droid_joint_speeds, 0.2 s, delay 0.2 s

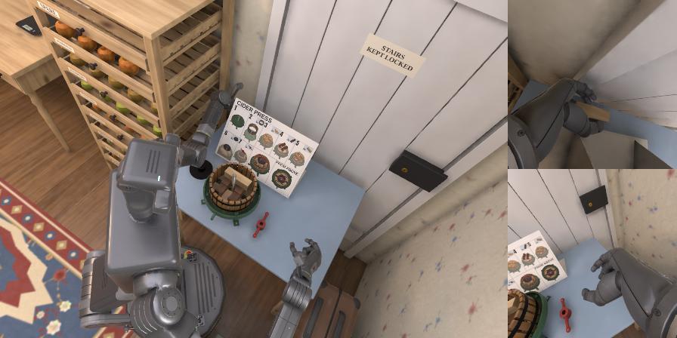R joints 50 50 -55 112 67 -37 67, 481 -60 219, -7 82 -57, 100 9 0, 25, tips 15 19 124, 15 75 125, 7 43 74, -10 40 66, -21 39 59. L joints 27 29 54 68 36 -80 42, 473 625 99, 67 -59 -46, -35 -79 50, 46, tips 15 -16 124, 24 -77 126, 7 -78 125, -10 -41 66, -21 -39 60. Torso joints 298. Base. Camera 124 -355 1225, 21 51 -83, 97 -19 13

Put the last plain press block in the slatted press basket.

[0.00, 0.00, 0.00, 0.00, 0.00, 0.00, 0.00, 0.74, 0.000, 0.000, 0.000, 0.000, 0.000, 0.000, 0.000, 0.000, 0.000, 0.000, 0.000, 0.000, 0.000, 0.000, 0.000, 0.00, 0.00, 0.00, 0.00, 0.00, 0.00, 0.00, 0.51, 0.000, 0.000, 0.000, 0.000, 0.000, 0.000, 0.000, 0.000, 0.000, 0.000, 0.000, 0.000, 0.000, 0.000, 0.000, 0.000, 0.000, 0.000, 0.00]
